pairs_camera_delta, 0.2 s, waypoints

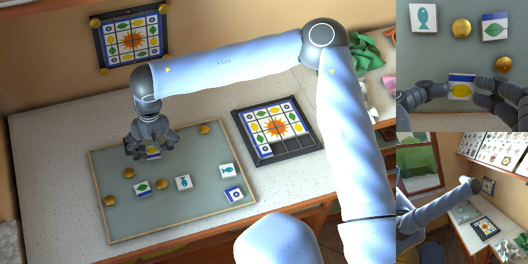R -139 60 1569, -2 58 81, -97 19 -16, 36, tips 0 -30 159, 15 28 160, -15 28 160. Base. Camera 1358, 1 -59 -81

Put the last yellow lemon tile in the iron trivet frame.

position x=+52 y=-6 z=+2 rotation rx=-0.2 ry=+0.1 rz=-0.7 grip=-15 thumb thumb_x=+0 thumb_y=+7 thumb_z=-3 index index_x=+0 index_y=-6 index_z=-2 middle middle_x=+0 middle_y=-6 middle_z=-2 | base forward=+0 left=+0 turn_left=+0.0
